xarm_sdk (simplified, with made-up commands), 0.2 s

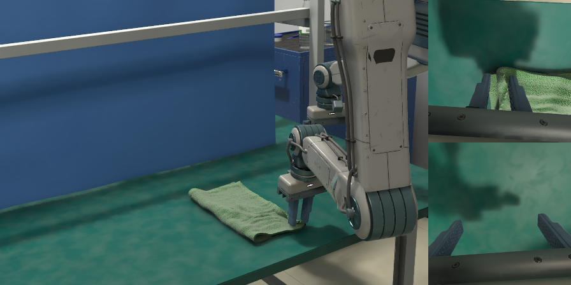R 691 64 90, 0 0 -100, 0 100 0, 110. L 409 242 26, 17 6 -98, -31 95 0, 26. Camera -845 649 671, 93 -16 -32, -18 -98 -4
right.set_servo_cartesian([690.8, 63.8, 90.2, -179.8, -0.1, 180.0])
right.set_gripper_position(850)
left.set_servo_cartesian([408.8, 241.9, 26.3, 179.9, 10.3, -162.1])
left.set_gripper_position(199)

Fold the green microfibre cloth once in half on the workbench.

right.set_servo_cartesian([690.9, 63.3, 90.2, -179.9, -0.1, 180.0])
left.set_servo_cartesian([412.9, 228.7, 28.1, 179.9, 10.3, -162.1])
